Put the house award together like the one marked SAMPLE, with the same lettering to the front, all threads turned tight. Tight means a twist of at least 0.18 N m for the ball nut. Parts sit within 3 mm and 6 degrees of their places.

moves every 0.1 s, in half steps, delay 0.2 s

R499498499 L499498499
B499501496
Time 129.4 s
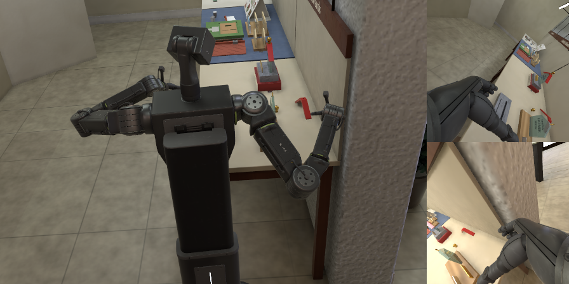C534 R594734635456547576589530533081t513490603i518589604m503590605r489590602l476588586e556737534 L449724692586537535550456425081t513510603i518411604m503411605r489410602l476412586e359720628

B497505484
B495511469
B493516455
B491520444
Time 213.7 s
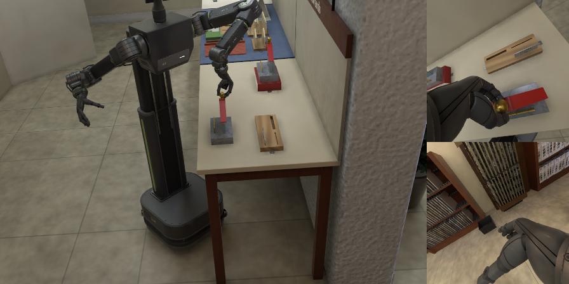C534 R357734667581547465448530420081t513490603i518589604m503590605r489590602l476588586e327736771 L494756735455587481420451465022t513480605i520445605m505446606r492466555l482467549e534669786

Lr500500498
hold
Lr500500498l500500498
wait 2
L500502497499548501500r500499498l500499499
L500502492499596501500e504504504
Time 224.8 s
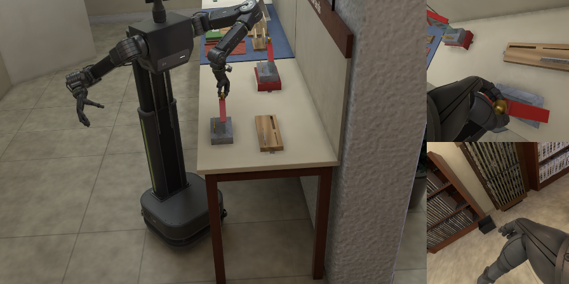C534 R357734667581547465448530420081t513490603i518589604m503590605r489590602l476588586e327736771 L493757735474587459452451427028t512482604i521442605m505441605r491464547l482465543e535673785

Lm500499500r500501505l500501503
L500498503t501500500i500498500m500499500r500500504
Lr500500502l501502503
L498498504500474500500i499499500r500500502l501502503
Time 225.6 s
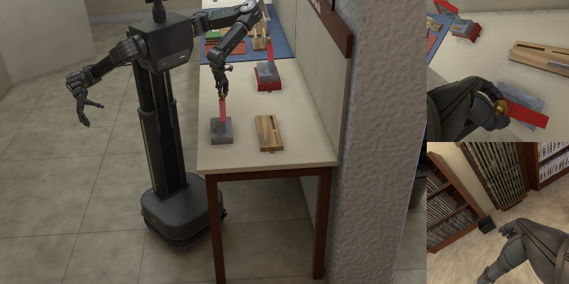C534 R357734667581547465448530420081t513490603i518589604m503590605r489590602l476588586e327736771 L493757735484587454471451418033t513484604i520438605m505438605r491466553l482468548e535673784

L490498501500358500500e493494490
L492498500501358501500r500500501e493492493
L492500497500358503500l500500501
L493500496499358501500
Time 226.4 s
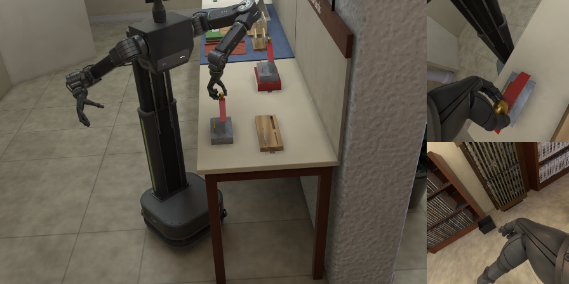C534 R357734667581547465448530420081t513490603i518589604m503590605r489590602l476588586e327736771 L493757735548587489585451481034t513484604i520438605m505437605r491466555l482468550e532671781

L504498493499356501500e501490510
L506500494499356501500e511506514
L507500496499358501500e512506516
L509500497499358501500e514508517
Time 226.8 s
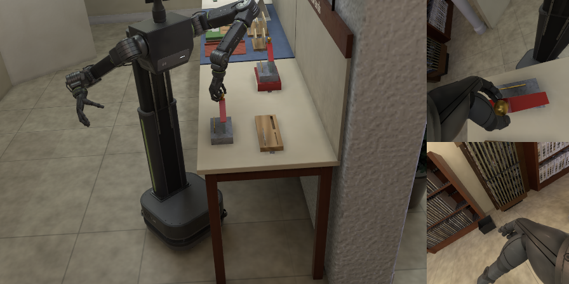C534 R357734667581547465448530420081t513490603i518589604m503590605r489590602l476588586e327737771 L493757734539587529570451552034t513484604i520438605m505437605r491467556l482468550e531667781

L510498499500358500500e512510516
L510498502500356500500e508504514
L510498502499356499500e501494510
L510500504499358499500e504500510
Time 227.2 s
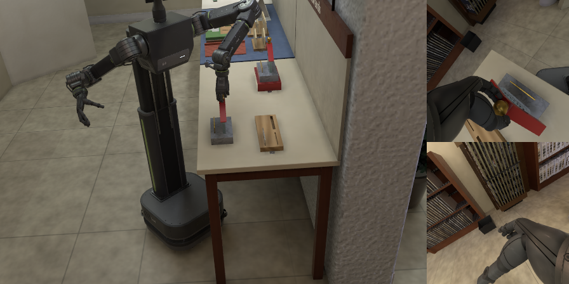C534 R357734667581547465448530420081t513490603i518589604m503590605r489590602l476588586e327736771 L493757734504587549507451587034t513484604i520438605m505437605r491467556l482468550e533669784

L508500509500358500500e510510513
L508500509500358500500
L507498510500358500500
L505498511499358499500
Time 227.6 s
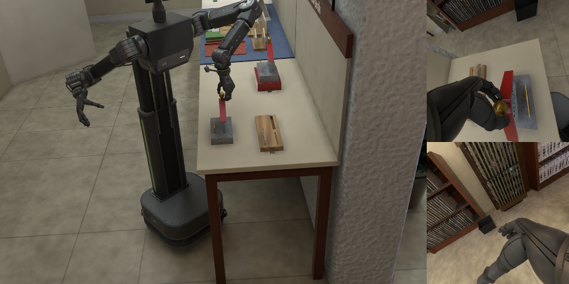C534 R357734667581547465448530420081t513490603i518589604m503590605r489590602l476588586e327737771 L493757734466587535439451563034t513484604i520438605m505437605r491467556l482468550e534669786

L501500513499356499500e496494493
L500500511500382500500e495492491
L500500508500428500500
hold
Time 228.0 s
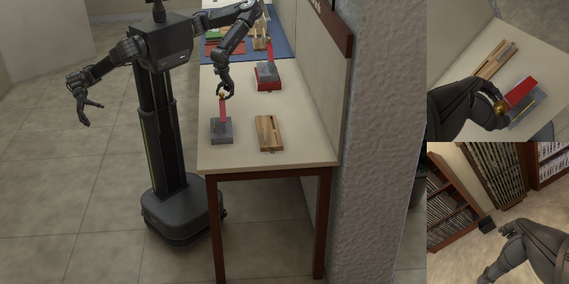C534 R357734667581547465448530420081t513490603i518589604m503590605r489590602l476588586e327736771 L494757734451587497413451496034t513484604i520438605m505437605r491467556l482468550e535670786

hold
hold
hold
L500496503t500498500m500501500
L500494503501500499500t500492499i500503500m500503499r500499499l501499499
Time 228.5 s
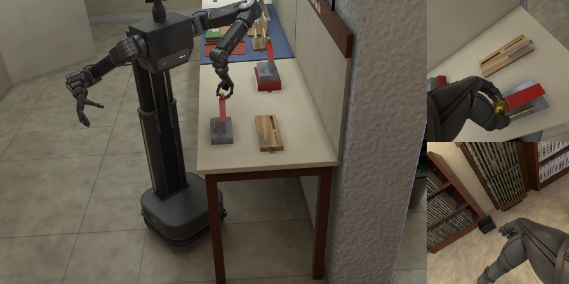C534 R357734667581547465448530420081t513490603i518589604m503590605r489590602l476588586e327736771 L494757735453587487416451477034t513484604i520438605m505437605r491467556l482468550e534669786

Lt500496500m500504500r500499500l501500500
Lt500496500m500504500
Lt500498501i500503501m500503501
Lt500497501i500503501m500504501
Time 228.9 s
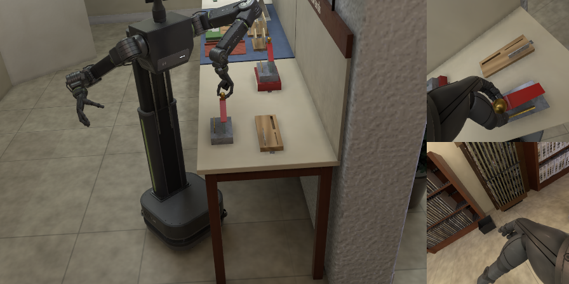C534 R357734667581547465448530420081t513490603i518589604m503590605r489590602l476588586e327736771 L494756735453588488415452477026t513479604i520440605m505440605r491466555l482467550e534669785

L500500503t500496500i500504500m500504500
Lt500500499i500506500m500503500r500501500
Lt500493498i500503499m500503499
L500500500500508500500t501482495i499507498m500507497r500500498l500500498
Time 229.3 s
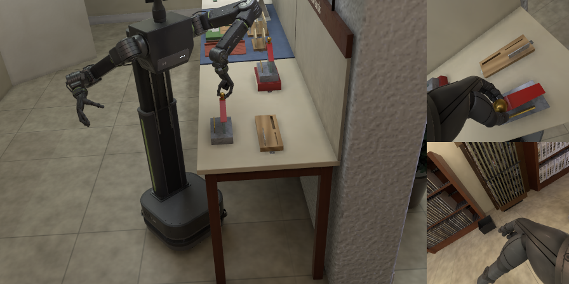C534 R357734667581547465448530420081t513490603i518589604m503590605r489590602l476588586e327736771 L494756735454588488415452477023t513479605i520443606m505443606r492466556l482467550e534669785

L500500497500544500500t503472490i499510496m500511495
L500500494499588501500t502477493i499509498m500510496r500500497l501500498
L499500493499618501500t502476491i499510497m500512495l501500498e505506509
L497500491499630501500t502474490i498511497m500514495r500500498
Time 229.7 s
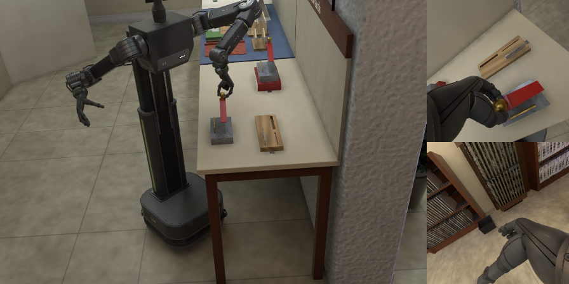C534 R357734667581547465448530420081t513490603i518589604m503590605r489590602l476588586e327736771 L494756735452588495413452489020t513477604i520445605m505443605r492466554l482467549e534669785

L495500491500634500500t502472488i498512496m500515494r500500498l500500498
L493500493501636501500r500500498l500500498e504508502
L492500494500636503500r500500498e503508500
L490500498500634503500r500500498l500500498e501508499
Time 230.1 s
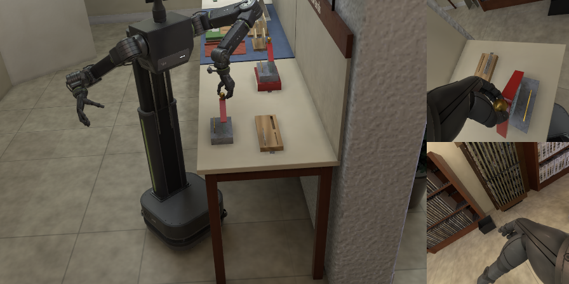C534 R357734667581547465448530420081t513490603i518589604m503590605r489590602l476588586e327736771 L494756734462588530430452552020t514477604i520445605m505443605r492466552l483467547e535670786

L489500500500634503500e503512497
L490500501501634501500r500499498l500499498e503516494
L490500504501634501500e502520490
L491500505501636501500e503518492
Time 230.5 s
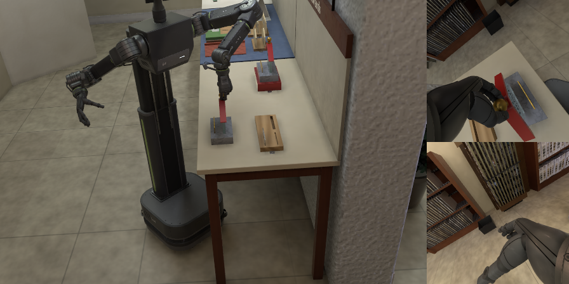C534 R357734667581547465448530420081t513490603i518589604m503590605r489590602l476588586e327736771 L493756734495587548489452587020t514476604i520445605m505443605r492467549l482467545e535671786

L491500508501636501500e502520490
L493500510501636501500t500472489r500499499l500499499e502516493
L494500511501634501500e500518492
L497498511501634499500e500516492
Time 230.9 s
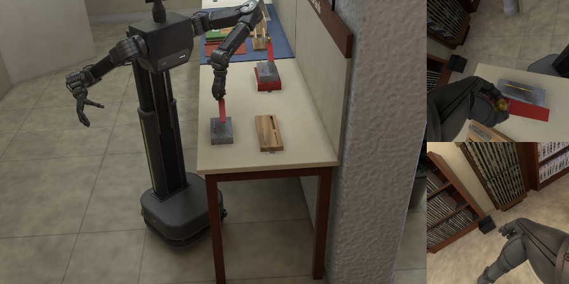C534 R357734667581547465448530420081t513490603i518589604m503590605r489590602l476588586e327736771 L493756734527587540549451573019t515476604i520445605m505443605r492466548l482466543e536674785

L500498511501634499500e500516492
L500498511501632499500e500514492
L501498513501618499500e500510494
L503498511501602499500e499504496
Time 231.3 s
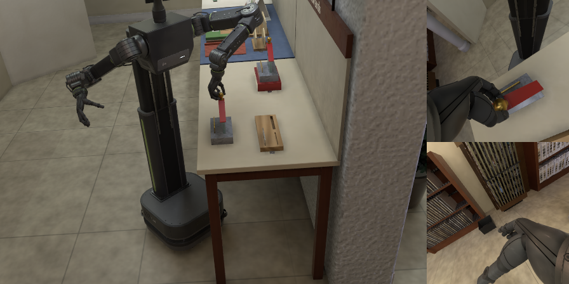C534 R357734667581547465448530420081t513490603i518589604m503590605r489590602l476588586e327736771 L492756734548587503587452507019t514476605i521445605m505443605r492465547l482465543e536677784

L504498510501582499500
L503500509501564499500
L503500506501540499500t498473488i498514495r499499499l500499500
hold
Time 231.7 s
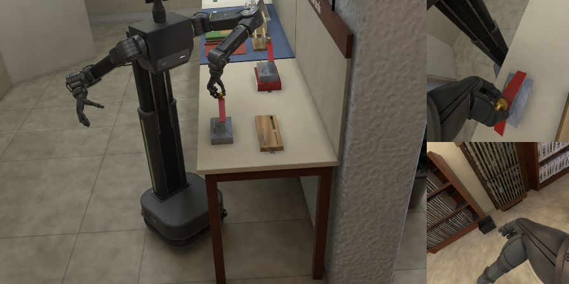C534 R357734667581547465448530420081t513490603i518589604m503590605r489590602l476588586e327737771 L493756735542588476576452457019t515476605i520444605m504443605r492465547l482465543e536679783

hold
L501498504499502499500t496473489
hold
hold
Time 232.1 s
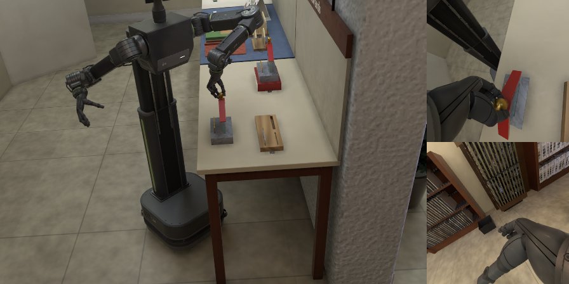C534 R357734667581547465448530420081t513490603i518589604m503590605r489590602l476588586e327737771 L493756735539588472571452448019t516476605i521445605m504444605r491464547l481465542e536680783

L501498504500518497500t496471487i497514495m500516493
L503496506501534499500i497515495
L501496507501542499500t495470486m501516492
L503496506500540500500
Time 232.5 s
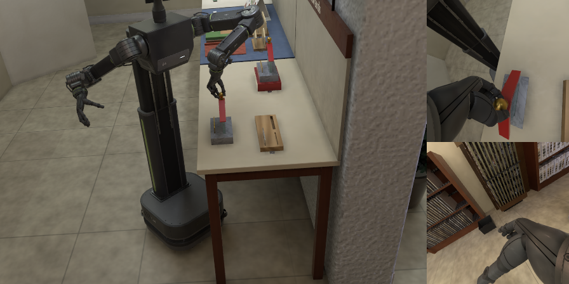C534 R357734667581547465448530420081t513490603i518589604m503590605r489590602l476588586e327737771 L493756735538588470569452446019t516475605i521445605m504444605r491464547l481465542e536680784

L501496504499526499500
hold
Lt493471487
L501498504500502497500
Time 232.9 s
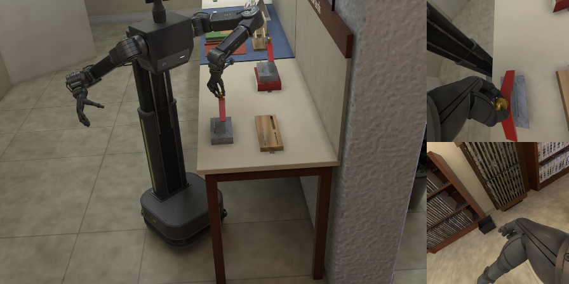C534 R357734667581547465448530420081t513490603i518589604m503590605r489590602l476588586e327737771 L493756735530588463555452432019t516475604i521444605m504444606r491464547l481465542e537680784

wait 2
Lt496485495i499508498m500509497
Lt500499500i500500501m500500501
Lt500501500i500499500m500499500
Lt500501500i500498500m500498500
L498498504t499501499i500498499m500497499
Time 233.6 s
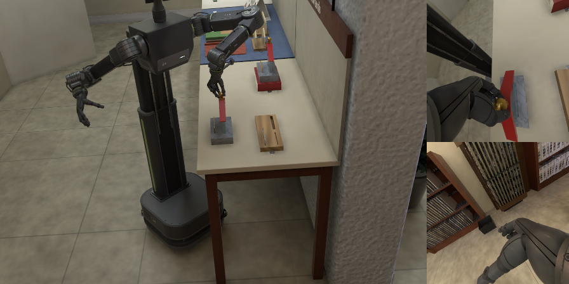C534 R357734667581547465448530420081t513490603i518589604m503590605r489590602l476588586e327737771 L493756735530588462555452431021t517477605i521443606m504444606r491464547l481465542e537680784

Lt499502500i500497500m500496500
Lt498509500i500492500m501492500r500501503l500501503
Lt497514500i499487500m501487500
Lt497513500r500502506l501503504
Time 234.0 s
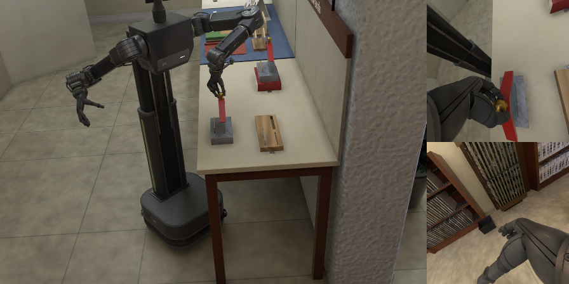C534 R357734667581547465448530420081t513490603i518589604m503590605r489590602l476588586e327737771 L493756735530588462554452431026t516479605i521440605m504440606r491464547l481465543e537680784

Ll501501503
Li500498500r500500503l500500503
Lr500500502l500500502
Lr500500502
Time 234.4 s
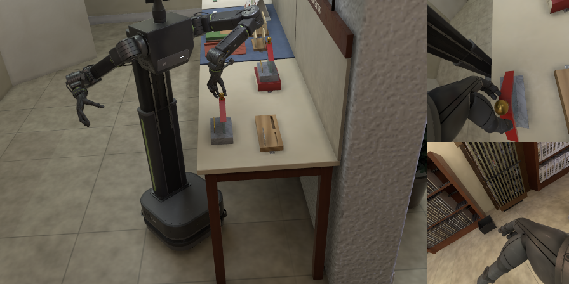C534 R357734667581547465448530420081t513490603i518589604m503590605r489590602l476588586e327737771 L493756735530588462554452431051t513492605i520429605m505428606r491466552l482467547e537680784

Ll501500501
Ll501500501
Lr500500501
hold
Ll500500501
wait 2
L500492503
L500480503e497478503
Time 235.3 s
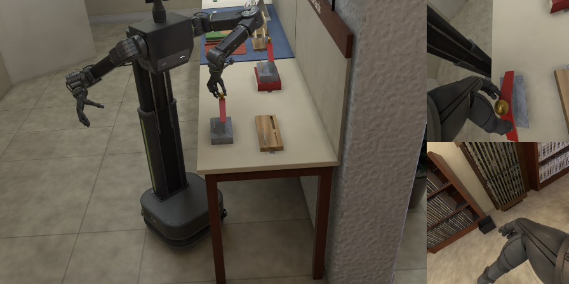C534 R357734667581547465448530420081t513490603i518589604m503590605r489590602l476588586e327737771 L493756735530588462554452431052t513493605i520428605m505428605r491466555l482467550e537680784

L500462506e490450507
L498444510e490444512
L489438529e494448525
L477442557e502458540
